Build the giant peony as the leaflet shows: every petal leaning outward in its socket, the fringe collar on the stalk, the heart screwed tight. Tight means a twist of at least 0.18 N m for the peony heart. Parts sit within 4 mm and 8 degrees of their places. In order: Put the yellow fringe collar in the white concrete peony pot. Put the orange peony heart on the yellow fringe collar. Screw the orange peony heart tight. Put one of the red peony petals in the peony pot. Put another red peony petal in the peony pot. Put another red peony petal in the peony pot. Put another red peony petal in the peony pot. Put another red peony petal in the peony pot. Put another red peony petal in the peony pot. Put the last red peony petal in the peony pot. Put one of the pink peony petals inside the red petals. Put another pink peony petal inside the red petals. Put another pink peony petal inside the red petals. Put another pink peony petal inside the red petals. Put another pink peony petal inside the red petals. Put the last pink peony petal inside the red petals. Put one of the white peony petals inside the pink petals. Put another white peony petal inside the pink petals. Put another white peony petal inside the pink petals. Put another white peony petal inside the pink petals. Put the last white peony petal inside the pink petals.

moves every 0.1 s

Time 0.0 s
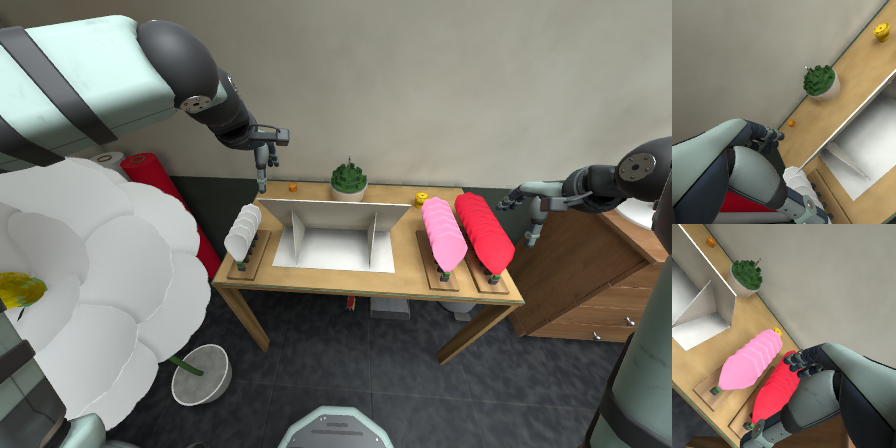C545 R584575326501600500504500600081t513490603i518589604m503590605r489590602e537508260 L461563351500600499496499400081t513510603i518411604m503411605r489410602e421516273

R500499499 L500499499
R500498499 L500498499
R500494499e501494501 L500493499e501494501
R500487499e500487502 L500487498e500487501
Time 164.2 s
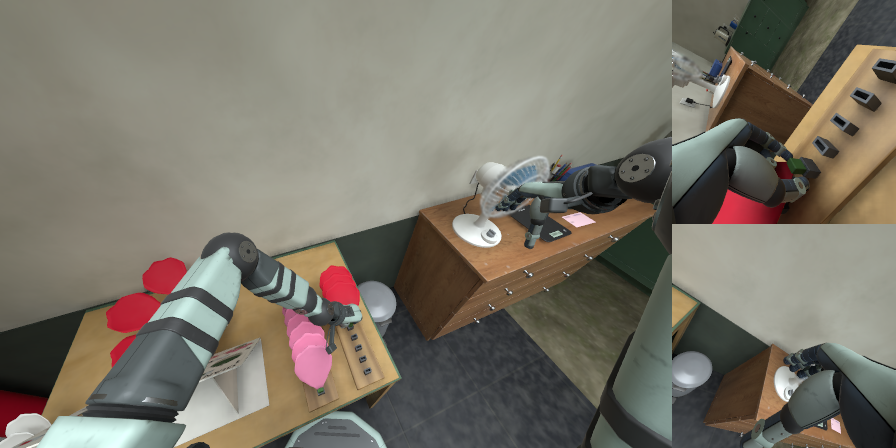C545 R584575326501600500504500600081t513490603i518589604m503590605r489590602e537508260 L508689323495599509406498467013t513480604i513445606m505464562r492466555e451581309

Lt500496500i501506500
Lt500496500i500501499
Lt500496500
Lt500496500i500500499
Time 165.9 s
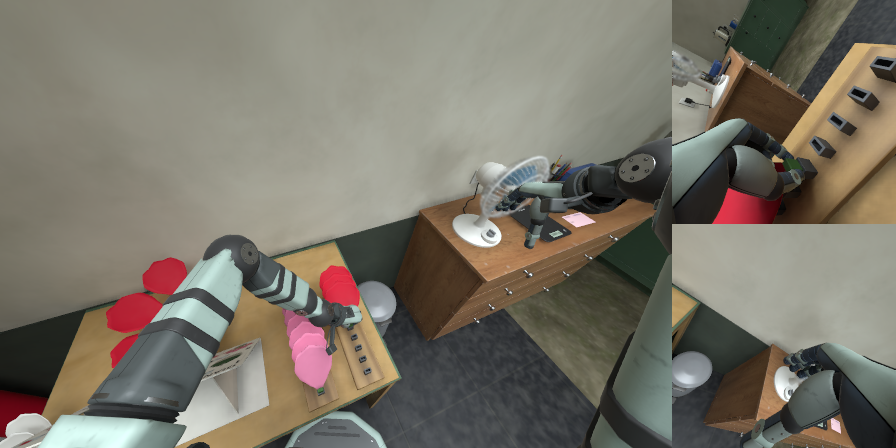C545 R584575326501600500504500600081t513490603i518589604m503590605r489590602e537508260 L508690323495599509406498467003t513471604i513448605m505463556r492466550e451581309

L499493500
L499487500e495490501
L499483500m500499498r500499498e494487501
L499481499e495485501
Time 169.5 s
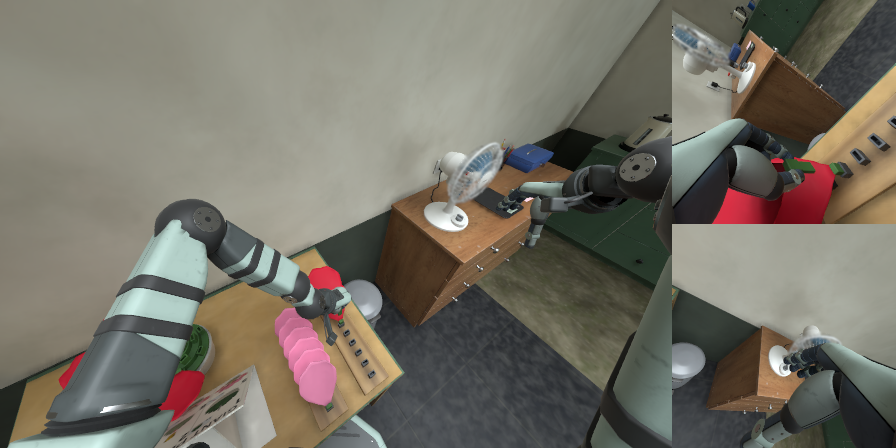C545 R584575326501600500504500600081t513490603i518589604m503590605r489590602e538508260 L498665326491599507426498432004t513471604i513448605m505462553r492464546e443560308

L474482504501466501500
L475484503501465501500
L477485503501465501500
L477487503500464501500
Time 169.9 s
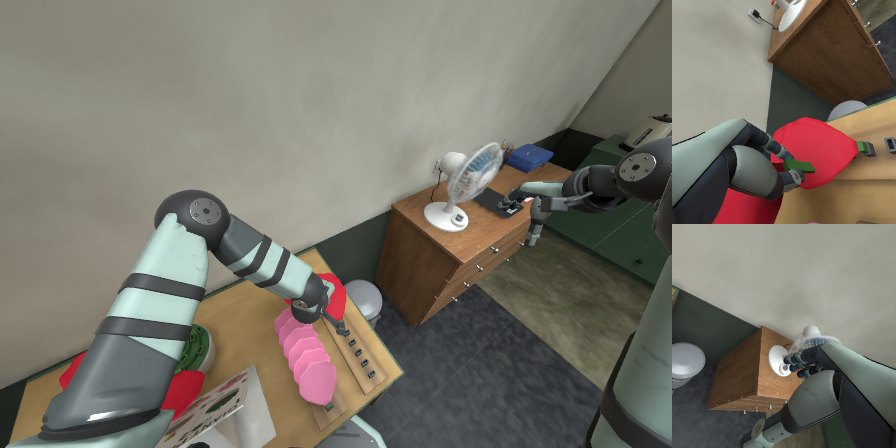C545 R584575326501600500504500600081t513490603i518589604m503590605r489590602e537508260 L487659328487599503471499404004t513471604i513448605m505462553r492464546e447555307

L476488502500464501500
L474488501500463502500
L470489500500463502500e517494496
L468490499499464502500e517487493
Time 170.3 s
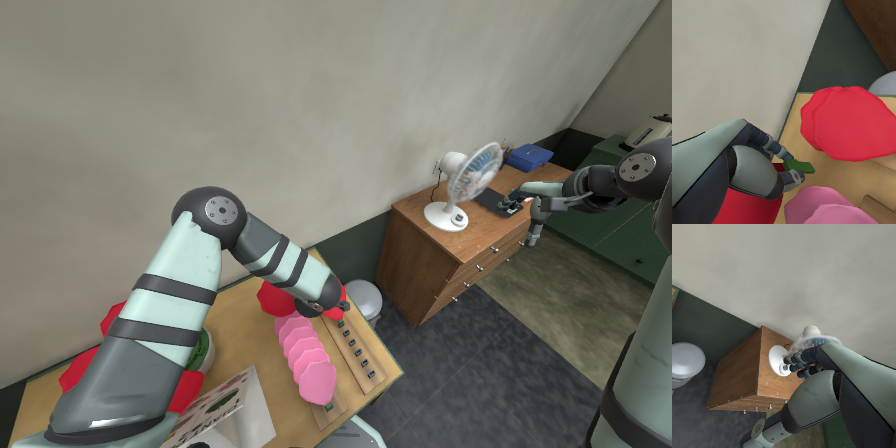C545 R584575326501600500504500600081t513490603i518589604m503590605r489590602e537508260 L474653328486599496527499404004t513471604i513448605m505462553r492464546e454553305

L467491498499464502500e512488494
L467493497500464502500e508492496
L468496496499464501500e505495497
L469498495499464501500e503497498
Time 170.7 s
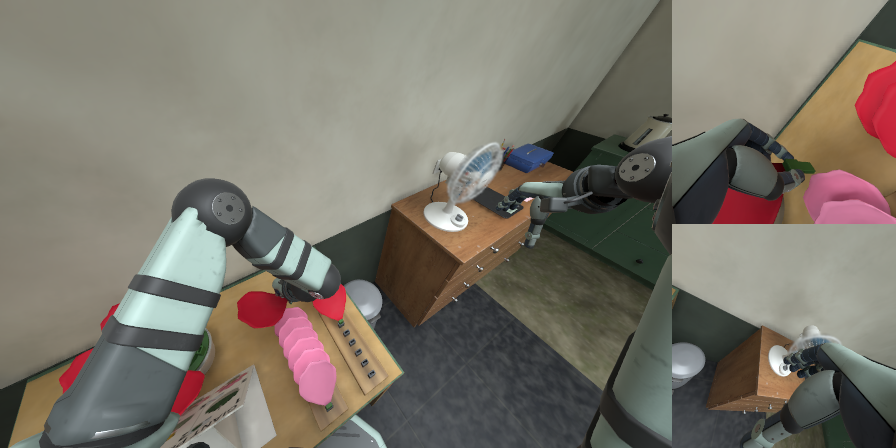C545 R584575326501600500504500600081t513490603i518589604m503590605r489590602e537508260 L462651327488599489569500427004t513471604i513448605m505462553r492464546e458548303

L469499493499464501500e497501501
L469499492499464501500e492502502
L468500490499465501500e489503503
L466500488498464501500t501488496i502514495
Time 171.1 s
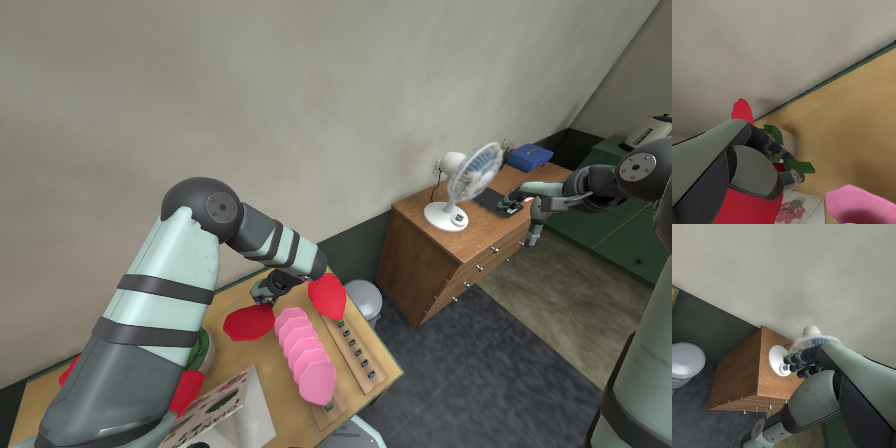C545 R584575326501600500503500600081t513490603i518589604m503590605r489590602e537508260 L447650323496598482598500481004t513471604i513448605m505462553r492464546e454548303

L466500486498464501500
L465500485499465501500e473505503
L469499486499465500500e475502501
L472499487499464500500
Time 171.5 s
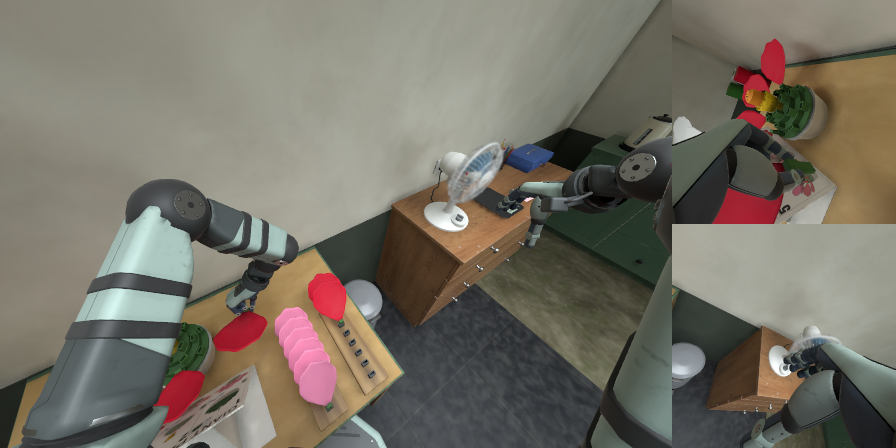C545 R584575326501600500503500600081t513490603i518589604m503590605r489590602e538508260 L434650317507598481593501536004t513471604i513448605m505462553r492464546e442550305

L474499486499465500500
L473500484498465500500
L471500483499465500500
L470499482499464499500
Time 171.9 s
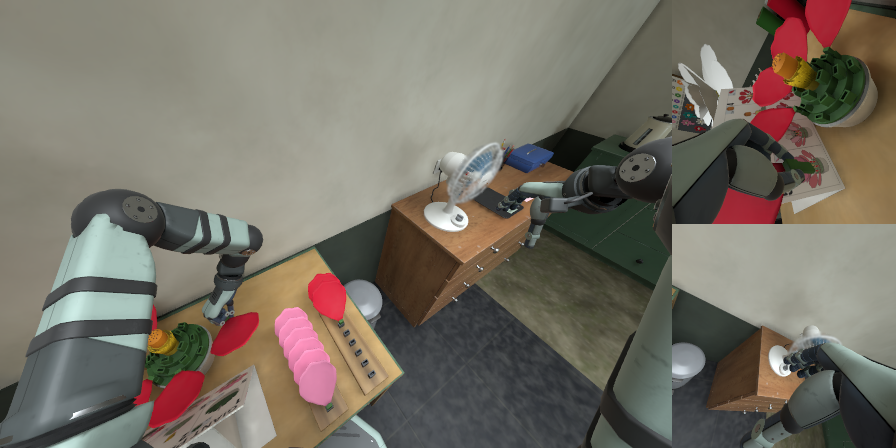C545 R584575326501600500504500600081t513490603i518589604m503590605r489590602e538508260 L422651311517598485561502579004t513471604i513448605m505462553r492464546e425552303

L469499480499464499500
L468500478499465499500
L471502480500469499500
L474505483500473500500
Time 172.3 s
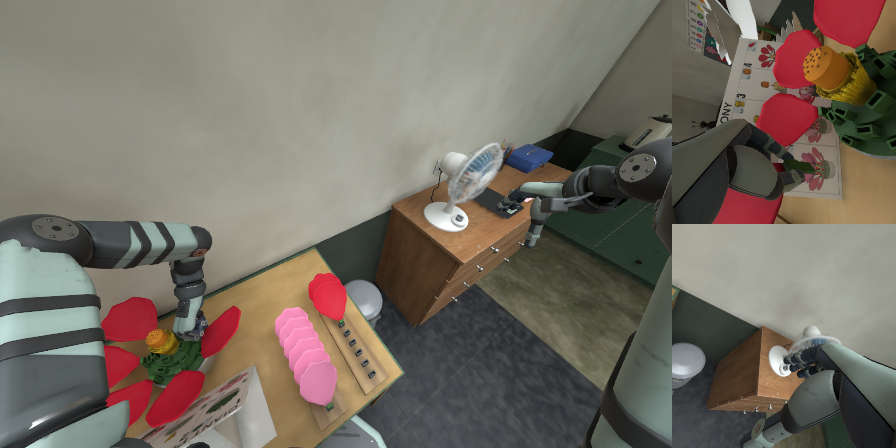C545 R584575326501600500504500600081t513490603i518589604m503590605r489590602e538508260 L409652303524597495514502599004t513471604i513448605m505462553r492464546e404555293

L478513487500482500500
L482520490500491500500
L487521494
L492519497500499500500
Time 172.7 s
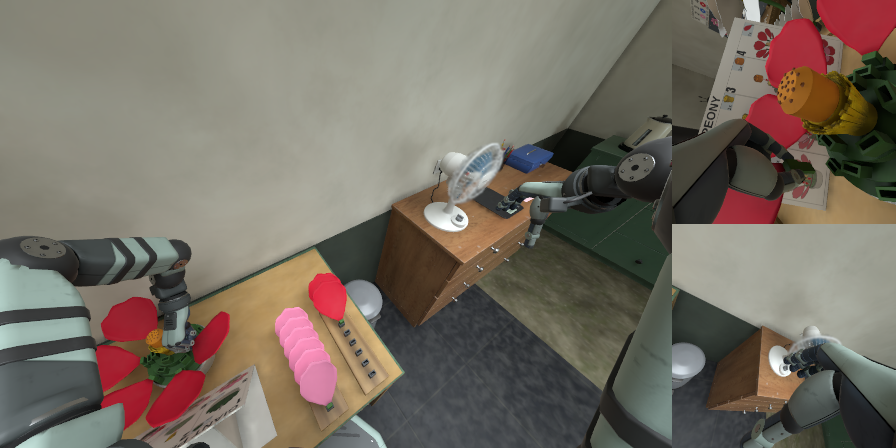C545 R584575327501600500504500600081t513490603i518589604m503590605r489590602e538508260 L402660300525597498501502600004t513471604i513448605m505462553r492464546e397561290

L497511499
hold
hold
hold
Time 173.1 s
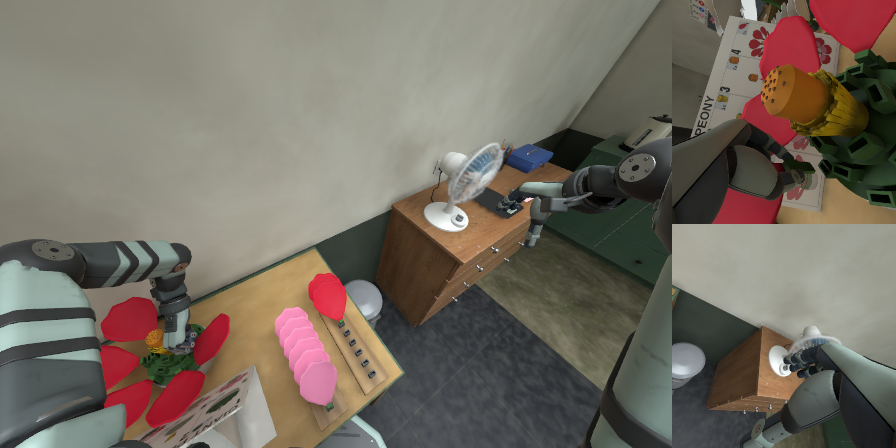C545 R584575326501600500504500600081t513490603i518589604m503590605r489590602e538508260 L401662300525597498501502600004t513471604i513448605m505462553r492464546e397564290

hold
hold
L502499499
hold
L502499499
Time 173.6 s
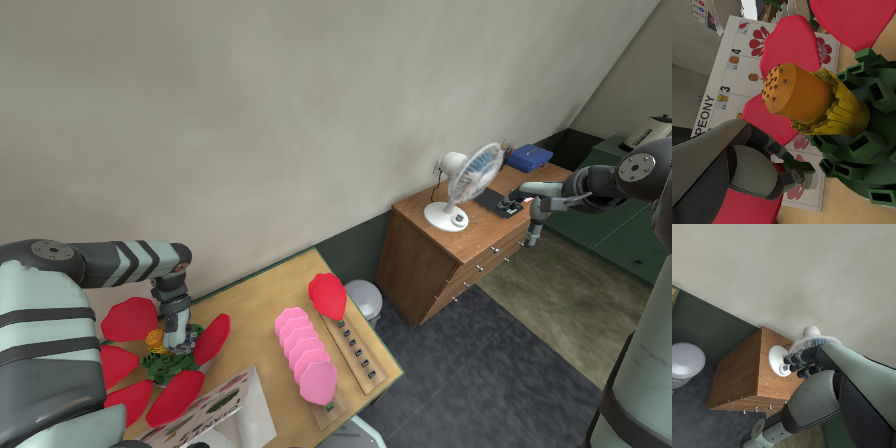C545 R584575326501600500504500600081t513490603i518589604m503590605r489590602e538508260 L401662300525597498501502600004t513471604i513448605m505462553r492464546e397564290

hold
hold
hold
L500500499
L499502500501500501500
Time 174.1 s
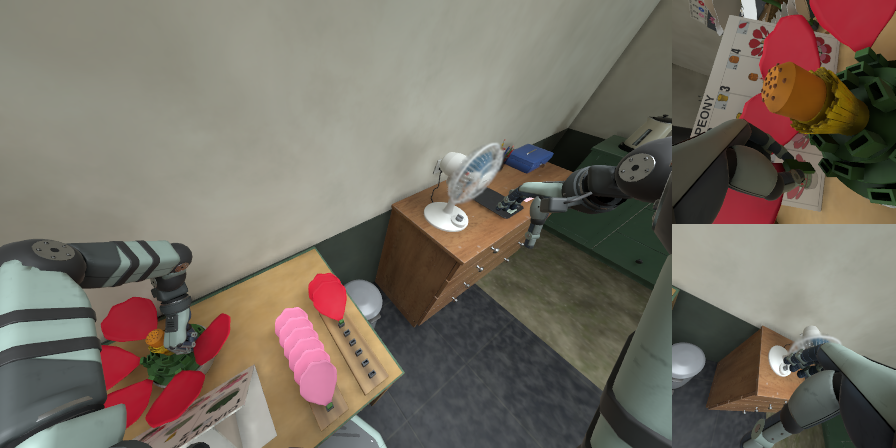C545 R584575326501600500504500600081t513490603i518589604m503590605r489590602e538508260 L401662300525597498501502600004t513471604i513448605m505462553r492464546e397564290

L499503500501501501500
L499503499501501501500
L499504499
L500504499
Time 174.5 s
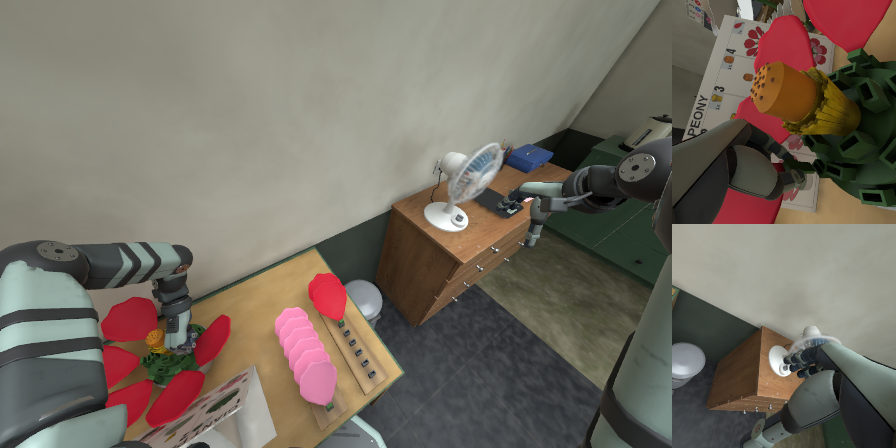C545 R584575326501600500504500600081t513490603i518589604m503590605r489590602e538508260 L400664300523597499502501600004t513471604i513448605m505462553r492464546e397565291

L501504499
L501504499
L501505499
L501505499
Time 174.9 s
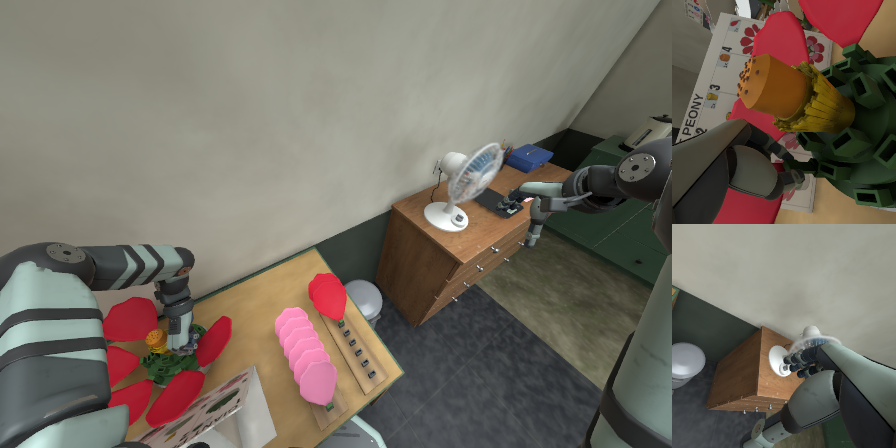C545 R584575326501600500504500600081t513490603i518589604m503590605r489590602e538508260 L400667300523597499502501600004t513471604i513448605m505462553r492464546e397566291

L500504499
L501504499
L501504499
L501504499
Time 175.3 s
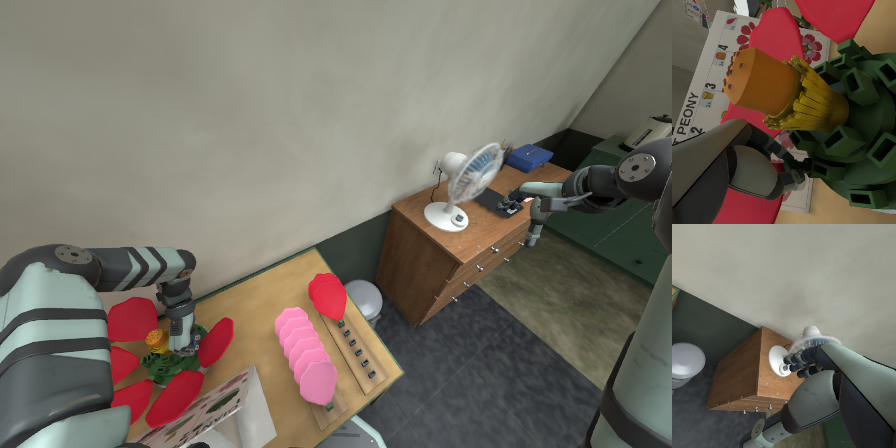C545 R584575326501600500504500600081t513490603i518589604m503590605r489590602e538508260 L400669300523597499502501600004t513471604i513448605m505462553r492464546e398568292

L501504499501500500500
L501504499
L501504498
L501505499
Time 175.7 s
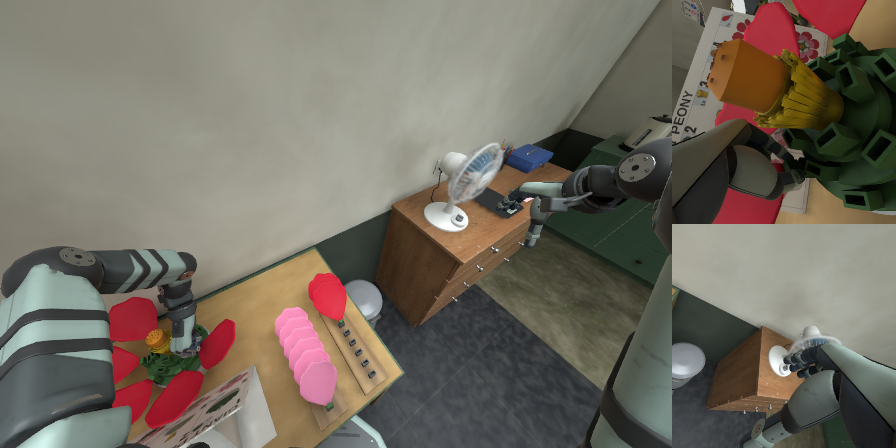C545 R584575326501600500504500600081t513490603i518589604m503590605r489590602e538508260 L400671300523597499502500600004t513471604i513448605m505462553r492464546e398570292

L501503499
L501501499
hold
hold
L501499499t501491497i502511496
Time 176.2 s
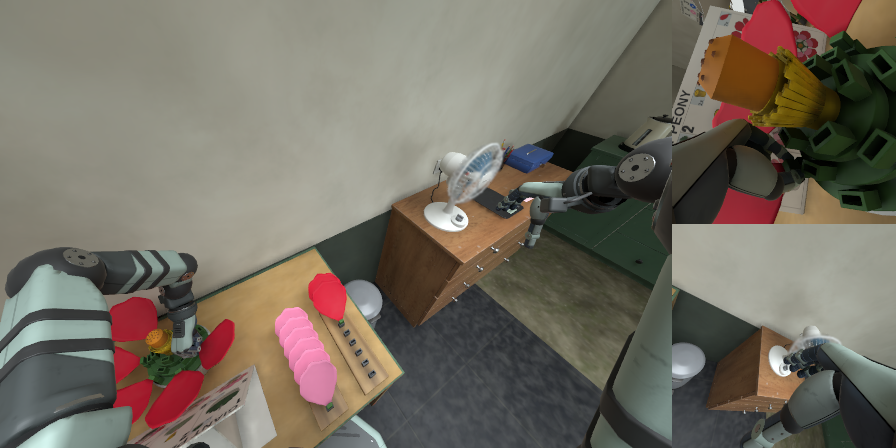C545 R584575326501600500504500600081t513490603i518589604m503590605r489590602e538508260 L400672300523597500502500600004t513471604i513448605m505462553r492464546e398570292

Lt500497499i500504499
Lt500501500i500499500
L501499499
Lt500501500i500499500
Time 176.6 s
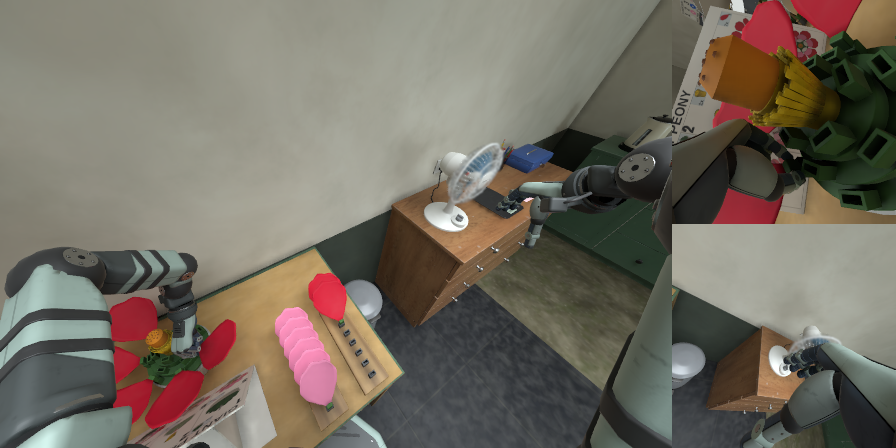C545 R584575326501600500504500600081t513490603i518589604m503590605r489590602e538508260 L400672300523597500502500600006t513473604i513446605m505462553r492464546e398570292

Li500499500
L501497499t500503500i500497500
L501493499t500508500i500493500m500500502r500501503
L500486498t500511500i500491500m500502504r500501504
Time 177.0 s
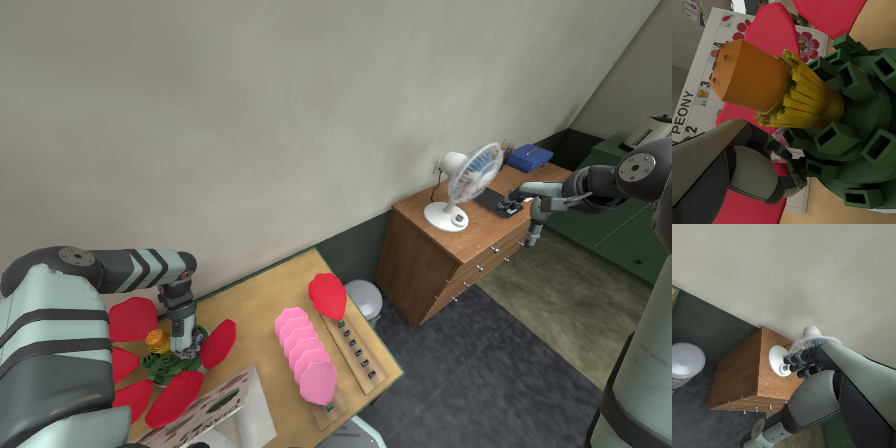C545 R584575326501600500504500600081t513490603i518589604m503590605r489590602e538508260 L400670300523597500502500600013t513478604i513441605m505463554r492465548e398569292

L500479499t500513500i500489500m500502506r500500505
L502471500m500501506r500501505
L504466501500501501500i500496500m500499505r500501504
L508471504500506501500r500501504
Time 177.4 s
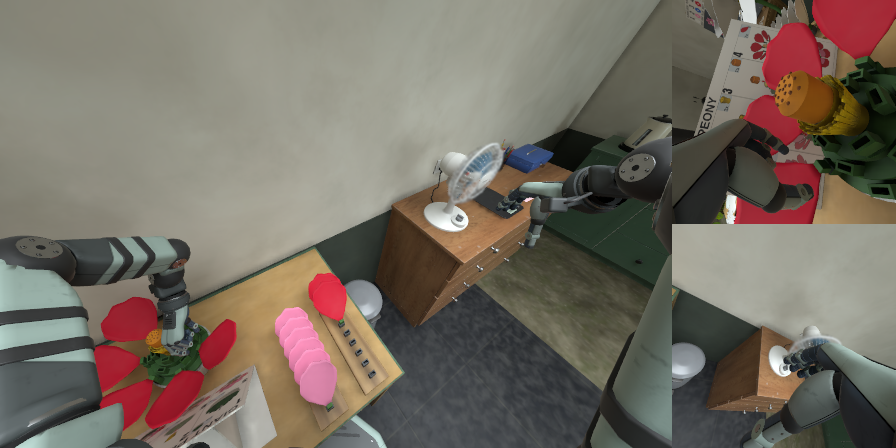C545 R584575326501600500504500600081t513490603i518589604m503590605r489590602e538508260 L401658301523597500503500600027t513488604i513433605m505464561r492466554e396561289

L513479508499512500500
L521486513499520500500m500500501
L527490518500527501500
L530492520501532501500
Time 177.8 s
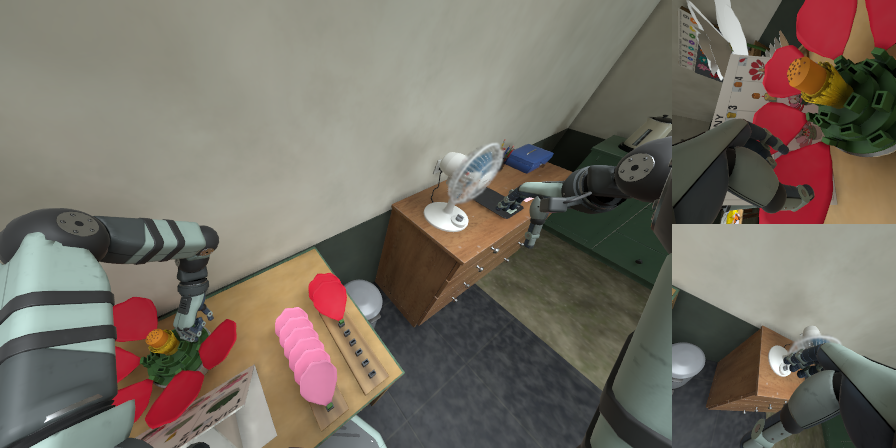C545 R584575327501600500504500600081t513490603i518589604m503590605r489590602e538508260 L411652307520598492537500593028t513489604i513433605m505463562r492466555e408555296

L531492519501535500500
L530492517500536500500
L529494516501536501500
L528495514501536501500
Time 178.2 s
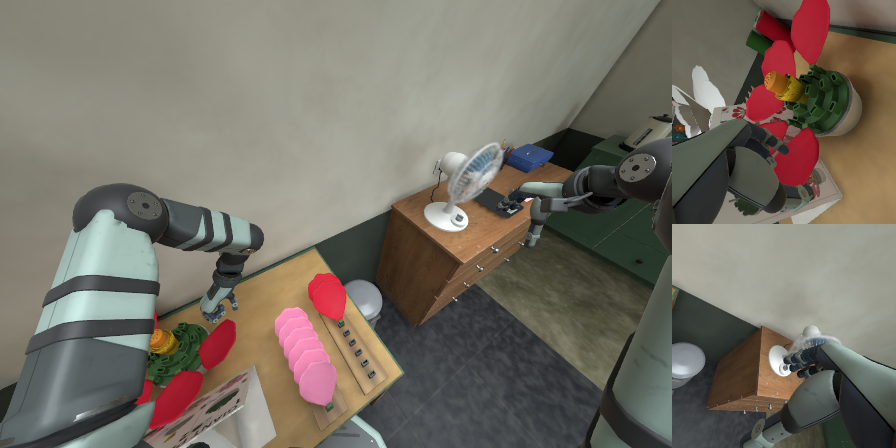C545 R584575326501600500504500600081t513490603i518589604m503590605r489590602e537508260 L423649315512598483580500560028t513489604i513433605m505463562r492466556e428550303

L527495513501536500500
L527495514501536500500
L529495514501535500500
L532496513501535499500
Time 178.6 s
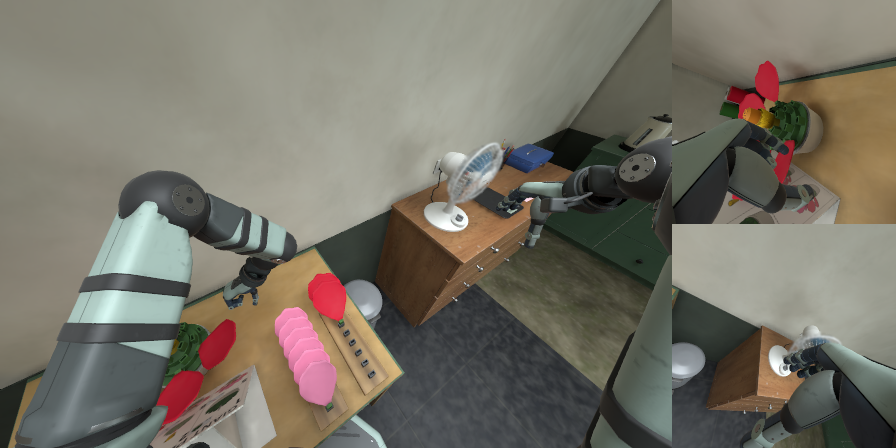C545 R584575326501600500504500600081t513490603i518589604m503590605r489590602e537508260 L435647322502598480600500509028t513489604i513433605m505463562r492466556e444546303

L534496512502536499500
L533497511502536499500
L532497510501535499500
L532499507501535499500e517494494
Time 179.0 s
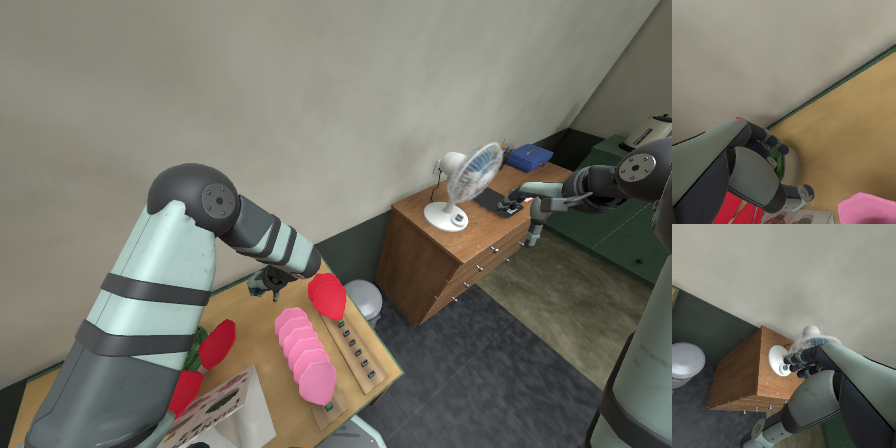C545 R584575326501600500504500600081t513490603i518589604m503590605r489590602e537508260 L449646327492598484589499455028t513489604i513433605m505463562r492466556e456541300

L531500506501536499500
L531502504501536498500
L531503503501535498500
L532506501501535498500
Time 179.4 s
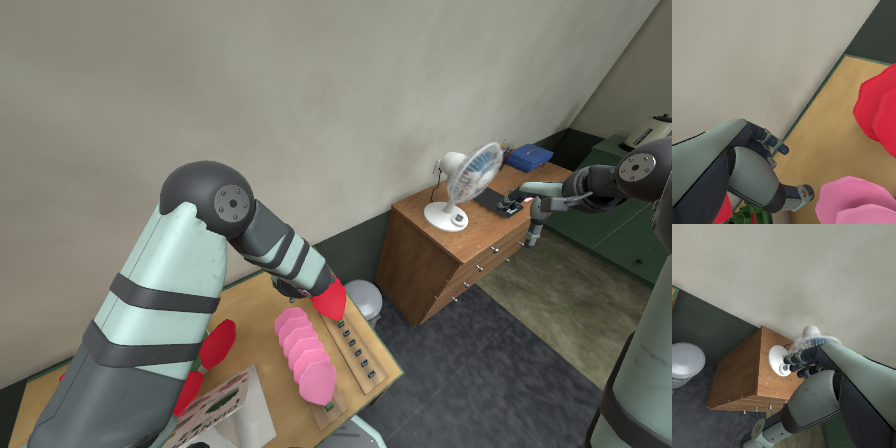C545 R584575326501600500504500600081t513490603i518589604m503590605r489590602e537508260 L461647330487599490557499418028t513489604i513433605m505463562r492466556e462539297

L534509499501536498500
L532510498500535498500
L529511497500535499500
L525511497501535499500
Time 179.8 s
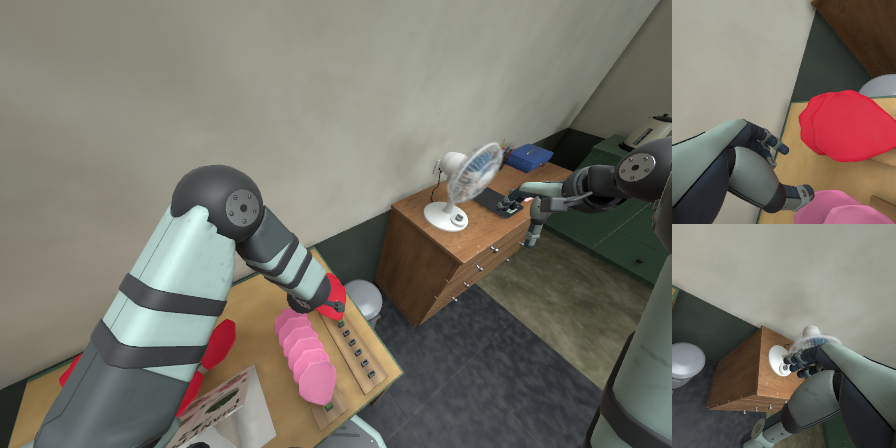C545 R584575326501600500504500600081t513490603i518589604m503590605r489590602e537508260 L477652330485599498499498400028t513489604i513433605m505463562r492466556e465540297

L523511496500536498500
L523513495500536498500
L524514495500535499500
L526515495500534499500
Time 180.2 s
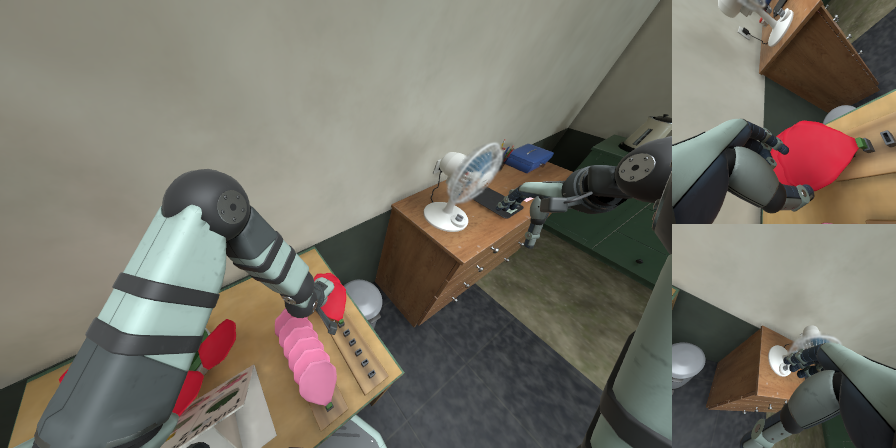C545 R584575326501600500504500600081t513490603i518589604m503590605r489590602e538508260 L489659328488599505447498415028t513489604i513433605m505463562r492466556e459544301

L527517493499533499500e487520511
L524516493499529499500e493520509
L520514494500523499500e501516506
L516510494500516499500e504514504
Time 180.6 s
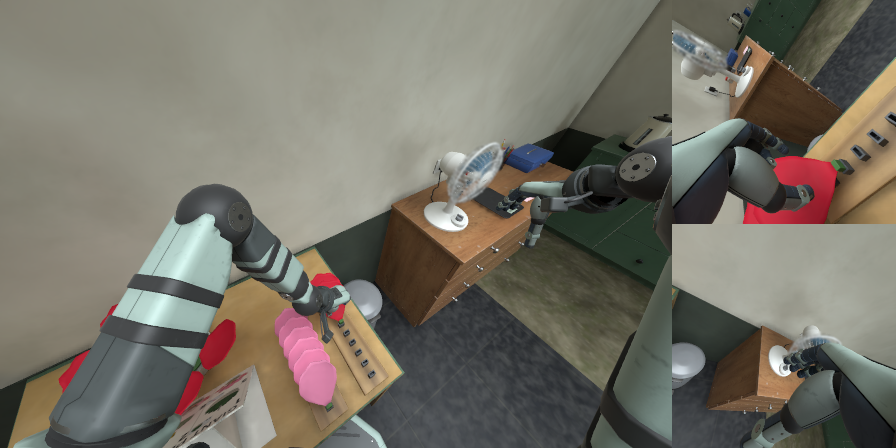C545 R584575326501600500504500600081t513490603i518589604m503590605r489590602e537508260 L499666326492599508418498443028t513489604i513433605m505463562r492466556e457551304

L511507495500511499500e502510503
Le500506502
hold
L499500499500500500500
hold
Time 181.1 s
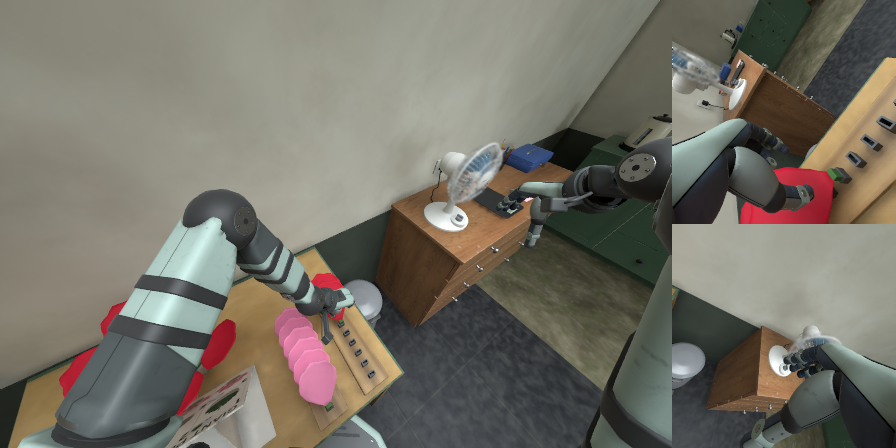C545 R584575326501600500504500600081t513490603i518589604m503590605r489590602e537508260 L501667326493599508414498449028t513489604i513433605m505463562r492466556e457554305

hold
hold
L499499499
L498500499
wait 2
L499499499
hold
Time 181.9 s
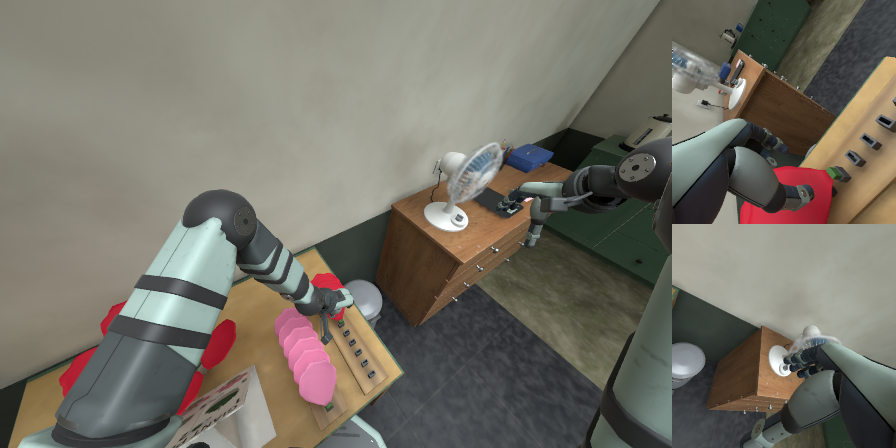C545 R584575326501600500504500600081t513490603i518589604m503590605r489590602e537508260 L500667325493599508414498449028t513489604i513433605m505463562r492466556e457554305

L499504499t500496500i500503500
L499512500t500495500i500505500
L499522500499500500500t500495500i500505500
L499531500t500496500i500505500
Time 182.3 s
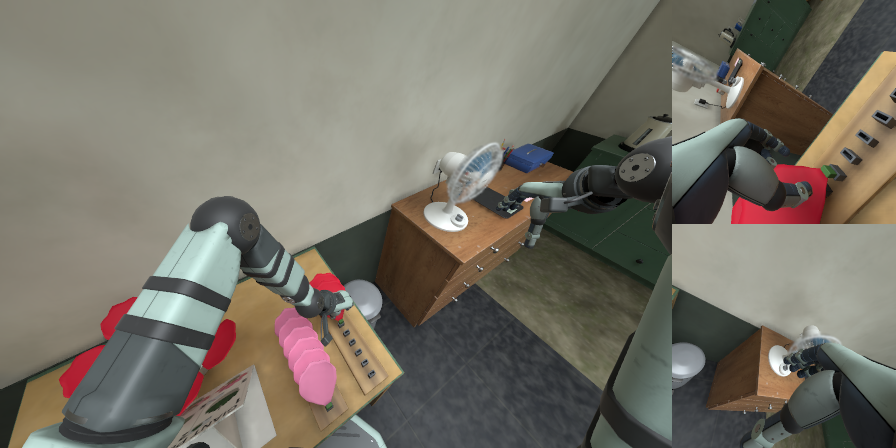C545 R584575326501600500504500600081t513490603i518589604m503590605r489590602e537508260 L500673326493599508414498449022t513485604i513437605m505463562r492466556e458559306

L499533499t500496500i500505500
L499529499i500505500
L500523499t500497500i500505500
L499518498501499500500t500496500i500505500
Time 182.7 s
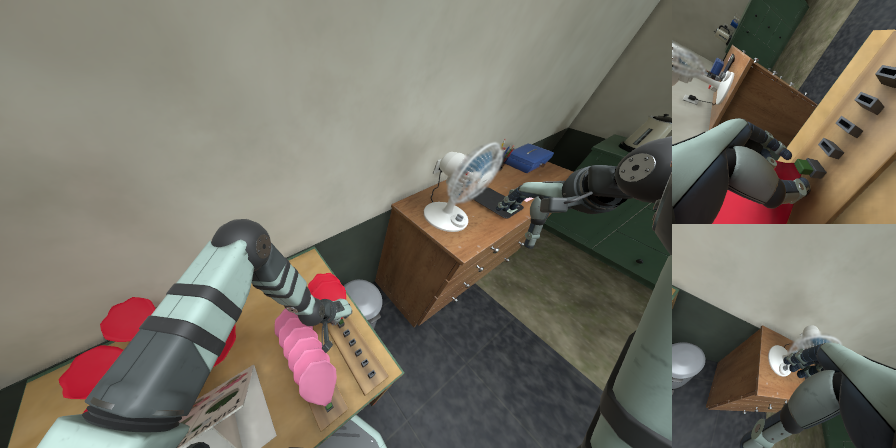C545 R584575326501600500504500600081t513490603i518589604m503590605r489590602e537508260 L500686326493599507414498449016t513481604i513442605m505463562r492466556e459572308

L499511498i500505500
L500505499t500496500i500505500
Lt500496500i500500499
Lt500496500i500499500
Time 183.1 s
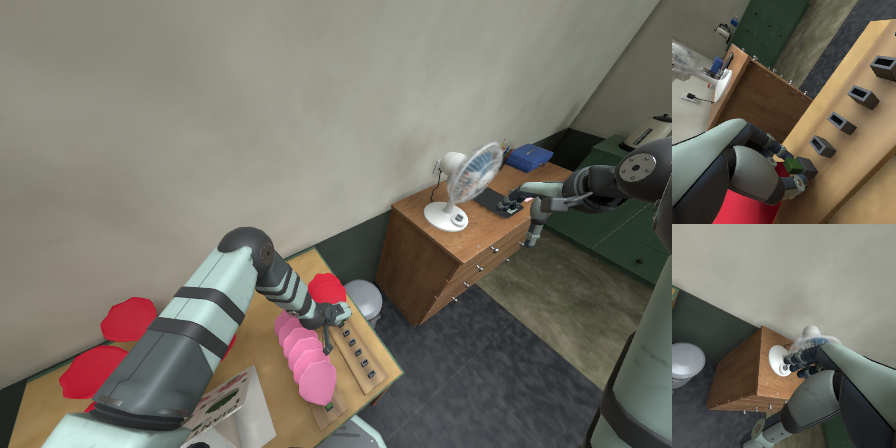C545 R584575326501600500504500600081t513490603i518589604m503590605r489590602e537508260 L500689326493599508414498448010t513477604i513446606m505463562r492466556e459575308

L499499499t500496500
Lt500496500
Lt500496500
Lt500496500
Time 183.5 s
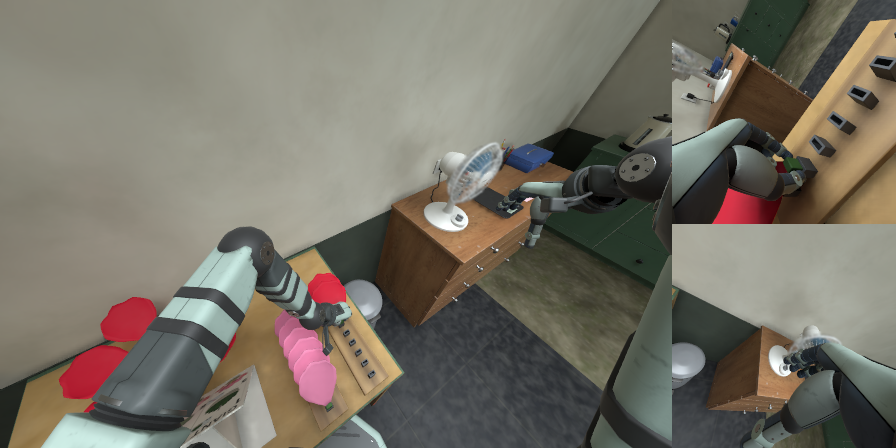C545 R584575326501600500504500600081t513490603i518589604m503590605r489590602e537508260 L500689326493599508414498448006t513472604i513444606m505463562r492466556e459575308

Lt500496500
Lt499499499i500504499
Lt500494498i501509498m500500499r500500499
Lt501489496i502514496m500500497r500500497
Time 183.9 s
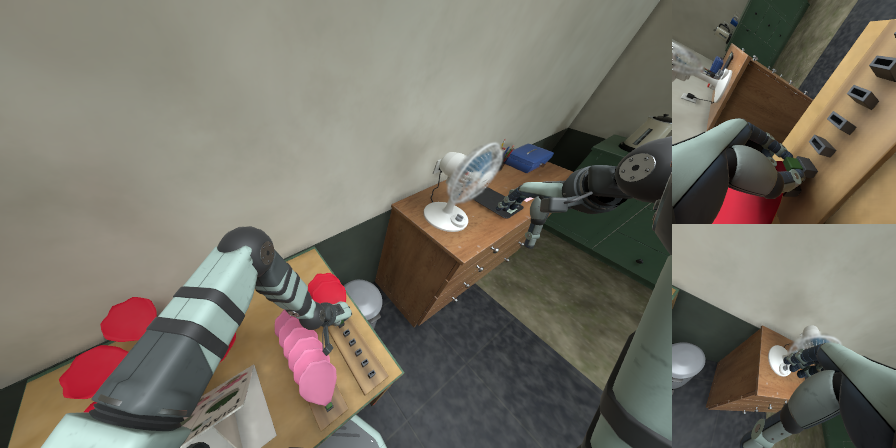C545 R584575326501600500504500600081t513490603i518589604m503590605r489590602e537508260 L500689326493599508414498448004t513471604i513445606m505463562r492466556e459575308

Lt501486495i502514495
Lm500500497
Li502513496m500500497r500500498
L499499499r500500498
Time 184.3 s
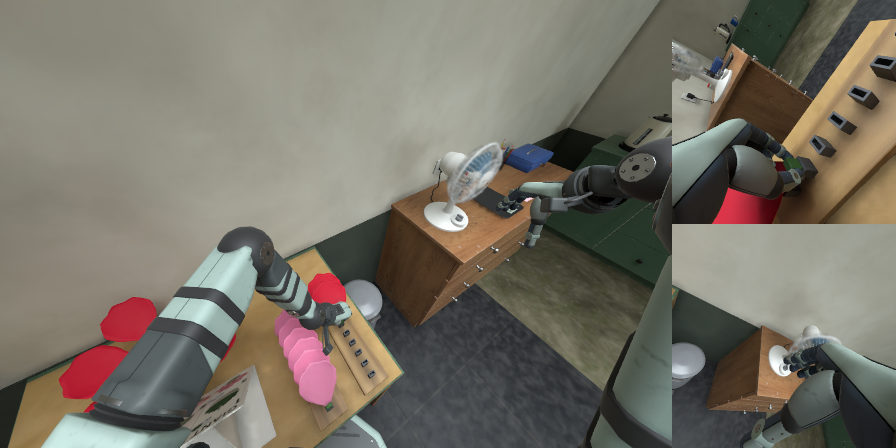C545 R584575326501600500504500600081t513490603i518589604m503590605r489590602e537508260 L500689326493599508414498448003t513470604i513447605m506463558r492466552e459575308

Lm500500497r500500498
hold
L499495500m500500497r500500498
L499487500
L499480500
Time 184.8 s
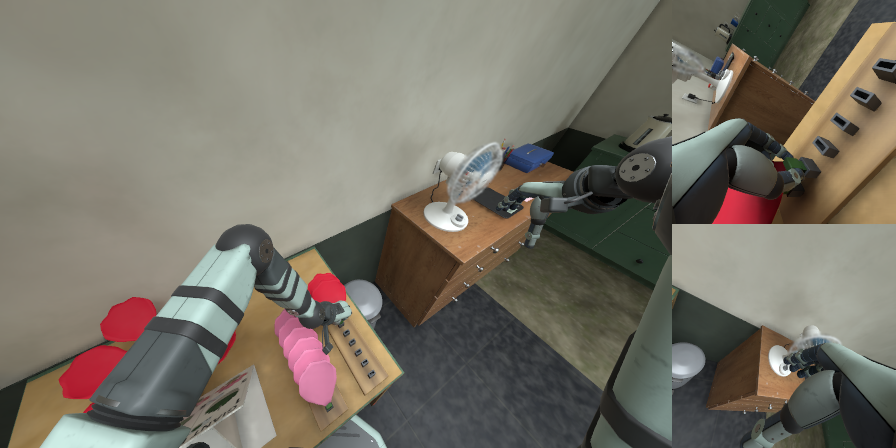C545 R584575326501600500504500600081t513490603i518589604m503590605r489590602e537508260 L500687326493599508414498448003t513470604i513447605m506463554r492466549e459573308

L499476500m500499498r500499498
L497473501500499500500
L494470502500496500500
L489471504500488500500
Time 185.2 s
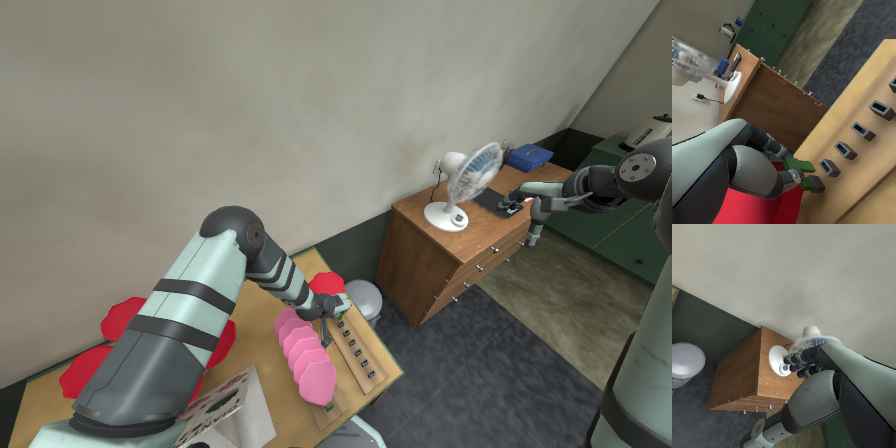C545 R584575326501600500504500600081t513490603i518589604m503590605r489590602e537508260 L499675327493599508416498446003t513470604i513447605m506462553r492465548e458561307

L483476506500479500500r500499499
L479481508500471500500
L476482509501466501500
L476483509501465501500
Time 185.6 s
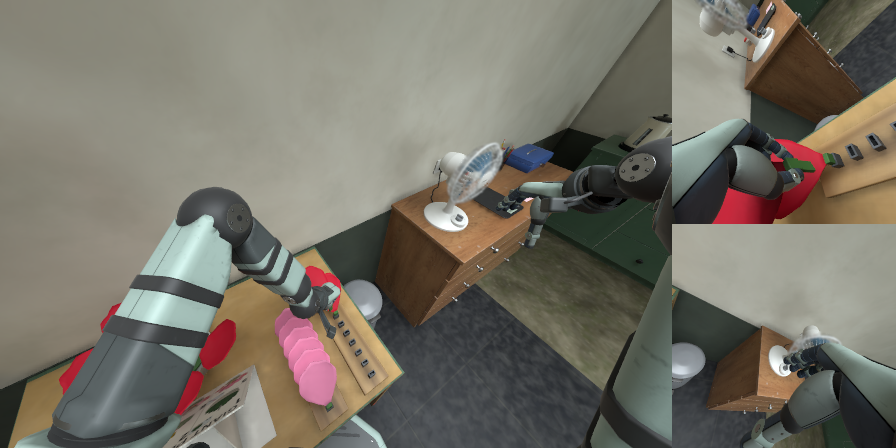C545 R584575326501600500504500600081t513490603i518589604m503590605r489590602e537508260 L491667330490599505440498420003t513470604i513447605m506462553r492464547e456552305

L477485508500464501500
L478487507500464502500
L479487507500463502500
L479489507500463501500
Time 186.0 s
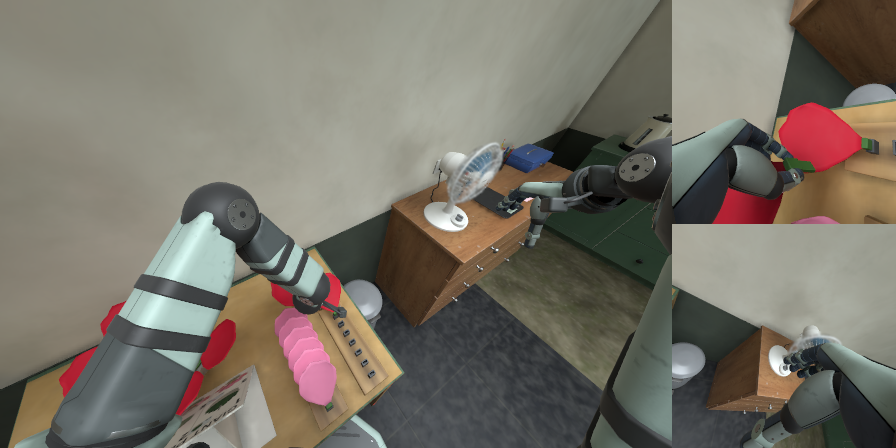C545 R584575326501600500504500600081t513490603i518589604m503590605r489590602e537508260 L481660333487599499491498400003t513470604i513447605m506462553r492464547e460550303

L479490506500463502500
L478491505500463502500
L477491504500464502500
L475491504499464501500
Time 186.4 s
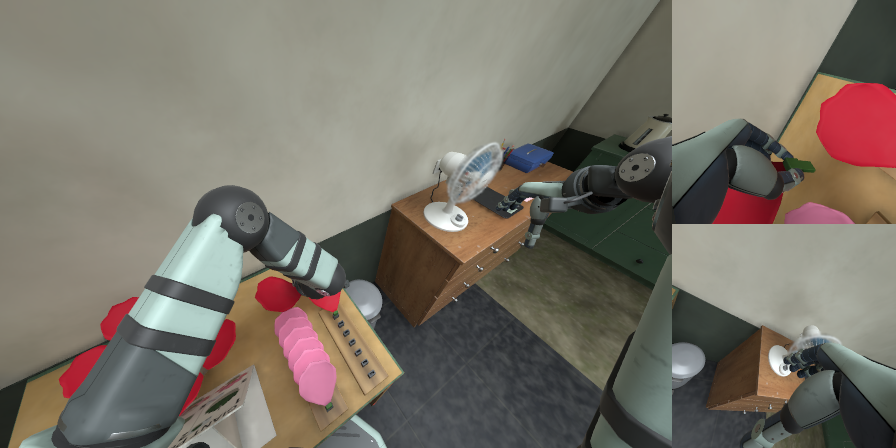C545 R584575326501600500504500600081t513490603i518589604m503590605r489590602e537508260 L471655336488599491552499415003t513470604i513447605m506462553r492464547e463551303

L472491504499464501500
L470492503499463502500
L470494502499463502500e497508503
L471495501499464501500e499508503
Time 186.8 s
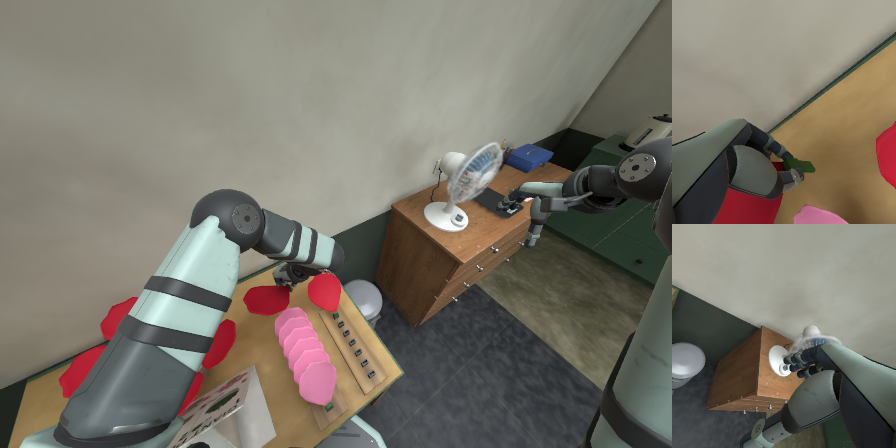C545 R584575326501600500504500600081t513490603i518589604m503590605r489590602e537508260 L460652337493599485587499450003t513470604i513447605m506462553r492464547e460554304

L472497499499465501500e499509503
L472498498499464501500e499510503
L472499497499463501500e497513504
L472499496499463500500e494514505
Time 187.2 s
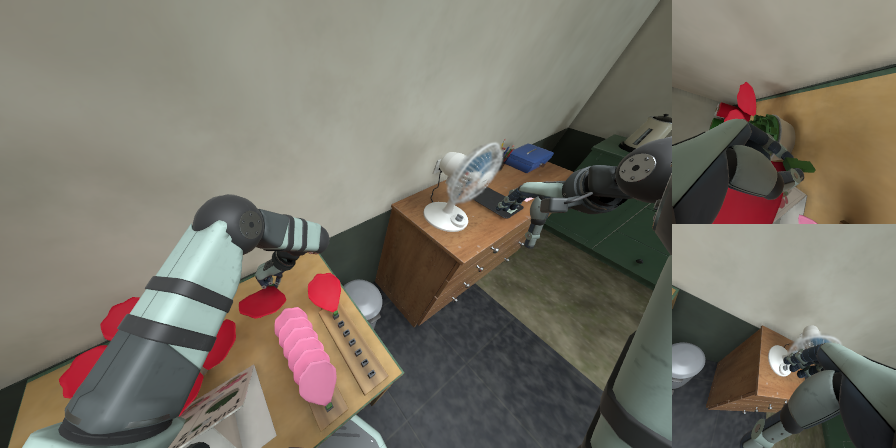C545 R584575326501600500504500600081t513490603i518589604m503590605r489590602e537508260 L447651337502598482599500511003t513470604i513447605m506462553r492464547e459557306

L472500495498464500500e490514504
L471500493498464500500e487515505
L471499492499464500500
L471500490499464500500
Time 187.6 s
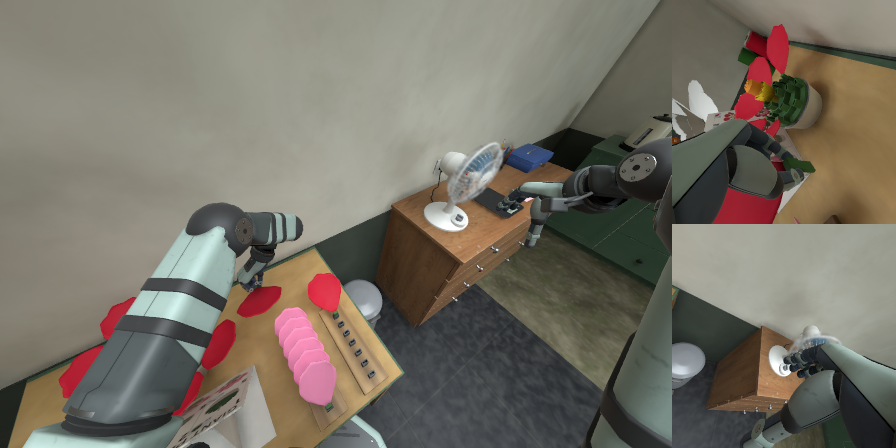C545 R584575326501600500504500600081t513490603i518589604m503590605r489590602e537508260 L435651335513598484578500562003t513470604i513447605m506462553r492464547e452563308

L470500489499464500500e473511503
L471499488499464500500
L475499488499464499500
L476500488500464499500e461506497
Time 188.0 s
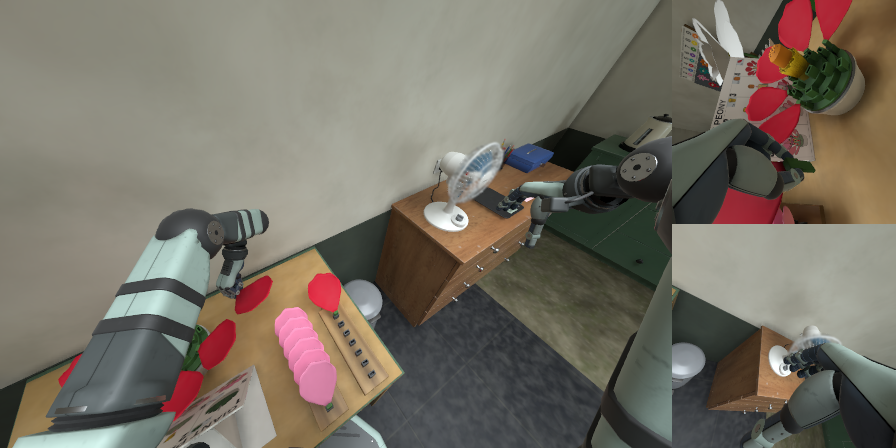C545 R584575326501600500504500600081t513490603i518589604m503590605r489590602e538508259 L424651332520598492533501594003t513470604i513447605m506462553r492464547e438566308

L476499488500464500500e456500493
L476499487500464500500e452498488
L475499485500464499500e446498482
L473498484501464499500e443499474
